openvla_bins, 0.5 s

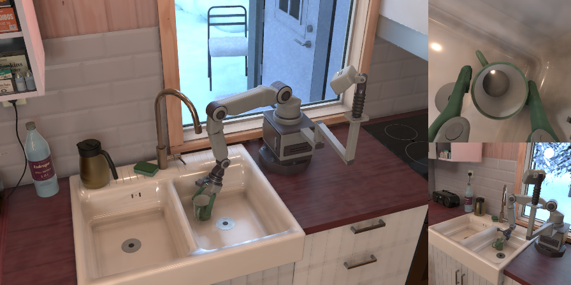R -54 269 1913, -42 87 26, -48 -45 75, 100. Camera 1303, -2 -85 -53

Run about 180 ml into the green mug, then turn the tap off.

136 67 97 142 91 125 155
